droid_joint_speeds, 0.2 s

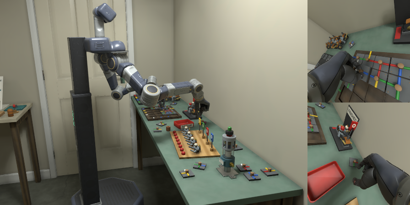R joints 63 60 -78 72 78 -60 -26, 559 -326 83, -6 8 -100, 89 46 -2, 20, tips 15 23 124, 15 72 125, 6 44 74, -10 40 66, -21 39 60. L joints 9 25 -50 90 -18 -95 71, 500 97 48, 1 1 -100, -82 -57 -2, 3, tips 15 -33 124, 16 -57 125, 6 -45 65, -10 -42 58, -22 -41 52. Torso joints 611. Base. Camera -291 -1614 566, 38 89 -25, 92 -39 -2

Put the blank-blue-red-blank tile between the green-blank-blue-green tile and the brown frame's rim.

[0.20, 0.07, 0.06, -0.24, -0.54, 0.31, 1.24, 0.80, 0.000, 0.000, 0.000, 0.000, 0.000, 0.000, 0.000, 0.000, 0.000, 0.000, 0.000, 0.000, 0.000, 0.000, 0.000, 0.00, 0.00, 0.00, 0.01, 0.00, -0.01, 0.00, 1.00, 0.000, 0.000, 0.000, 0.000, 0.000, 0.000, 0.000, 0.000, 0.000, 0.000, 0.000, 0.000, 0.000, 0.000, 0.000, -0.003, 0.000, 0.000, 0.00]
